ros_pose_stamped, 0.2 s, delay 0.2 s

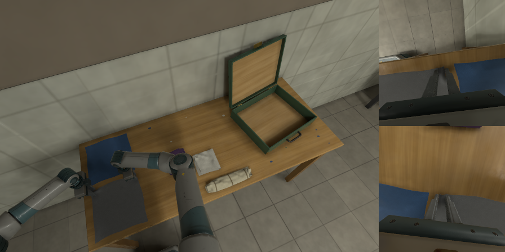R 656 -53 14, 0 0 -100, -100 1 0, 22. L 657 191 13, -1 0 -100, 100 -1 -1, 23. Base. Camera 156 -260 1168, 51 -17 -84, -37 -93 -4
right_pose: {position: {x: 0.6560, y: -0.0529, z: 0.0135}, orientation: {x: 0.704, y: -0.710, z: -0.001, w: 0.002}}
right_gripper: {position: 0.0222}
left_pose: {position: {x: 0.6567, y: 0.1909, z: 0.0134}, orientation: {x: -0.709, y: -0.705, z: 0.003, w: 0.004}}
left_gripper: {position: 0.0227}
base: {forward: 0.0000, left: 0.0000, turn_left: 0.000}

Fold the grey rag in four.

right_pose: {position: {x: 0.6475, y: -0.0528, z: 0.0116}, orientation: {x: 0.704, y: -0.710, z: -0.001, w: 0.003}}
right_gripper: {position: 0.0121}
left_pose: {position: {x: 0.6476, y: 0.1914, z: 0.0113}, orientation: {x: -0.709, y: -0.705, z: 0.004, w: 0.004}}
left_gripper: {position: 0.0126}
